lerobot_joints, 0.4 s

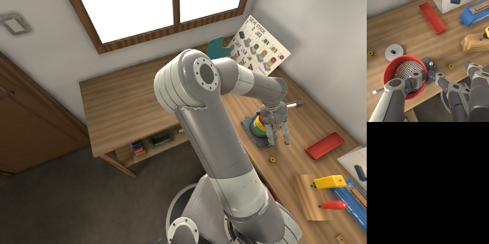R joints -74 52 -72 126 30 35 128, 534 -6 193, 24 -45 -86, -90 -43 -2, 0, tips 0 -13 175, 30 95 176, 0 6 177, -30 95 176. Torso joints 844. Base. Camera -4 190 875, 41 24 -88, 51 -86 0
{"j1.pos": -74.4, "j2.pos": 51.9, "j3.pos": -71.6, "j4.pos": 125.8, "j5.pos": 30.5, "j6.pos": 35.2, "j7.pos": 127.9, "grip.pos": 0, "thumb_x.pos": 0.0, "thumb_y.pos": -12.9, "thumb_z.pos": 174.9, "index_x.pos": 30.3, "index_y.pos": 94.6, "index_z.pos": 176.1, "middle_x.pos": 0.0, "middle_y.pos": 6.1, "middle_z.pos": 176.8, "ring_x.pos": -30.3, "ring_y.pos": 94.9, "ring_z.pos": 176.1, "t1.pos": 844.0, "forward.pos": 0.0, "left.pos": 0.0, "turn_left.pos": 0.0}

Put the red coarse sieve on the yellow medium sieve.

{"j1.pos": -73.4, "j2.pos": 52.6, "j3.pos": -69.8, "j4.pos": 126.1, "j5.pos": 32.1, "j6.pos": 33.6, "j7.pos": 127.8, "grip.pos": 0, "thumb_x.pos": 0.0, "thumb_y.pos": 10.4, "thumb_z.pos": 162.7, "index_x.pos": 30.3, "index_y.pos": 95.2, "index_z.pos": 175.5, "middle_x.pos": 0.0, "middle_y.pos": -28.5, "middle_z.pos": 154.7, "ring_x.pos": -30.3, "ring_y.pos": 94.7, "ring_z.pos": 176.1, "t1.pos": 844.1, "forward.pos": 0.1, "left.pos": 0.0, "turn_left.pos": 0.0}
